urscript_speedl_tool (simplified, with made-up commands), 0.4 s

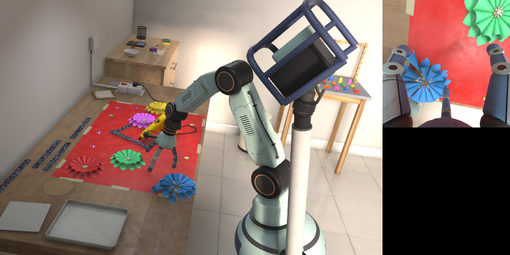R -31 892 1392, -21 98 -3, 35 10 93, 142, tips 0 -83 146, 77 44 143, -63 36 149. Base. Camera 1722, 6 45 89, 99 -13 0

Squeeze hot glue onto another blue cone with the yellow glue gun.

speedl(in_tool([0.000, 0.000, 0.000, 0.00, 0.00, 0.00]), a=5)
rq_move(4)
set_thumb([0.000, 0.003, 0.001])
set_index([0.000, 0.000, 0.000])
set_middle([0.017, -0.011, 0.004])
set_base([0.000, 0.000, 0.000])
